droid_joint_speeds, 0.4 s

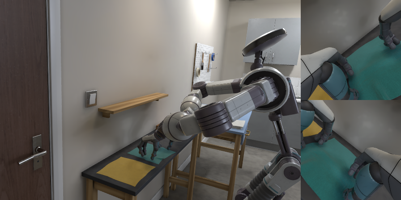R joints 100 16 -110 110 26 -77 102, 610 149 832, 9 2 -100, 98 16 10, 41, tips 21 25 154, 29 87 154, 6 87 154. L joints 85 73 -92 117 29 -40 63, 636 333 832, 10 -2 -100, -98 18 -10, 42, tips 22 -24 154, 30 -87 155, 6 -87 155. Torso joints 488. Base. Camera 51 1520 1437, 44 -88 -19, -89 -46 6

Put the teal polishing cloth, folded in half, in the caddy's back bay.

[0.07, 0.01, 0.02, -0.05, 0.10, 0.08, -0.06, 0.68, 0.000, 0.012, -0.002, 0.000, 0.000, 0.000, 0.000, 0.000, 0.000, 0.07, -0.03, 0.02, -0.05, 0.13, -0.02, -0.10, 0.69, 0.000, -0.014, 0.000, 0.000, 0.000, 0.000, 0.000, 0.000, 0.000, -0.002, 0.000, 0.000, 0.000]
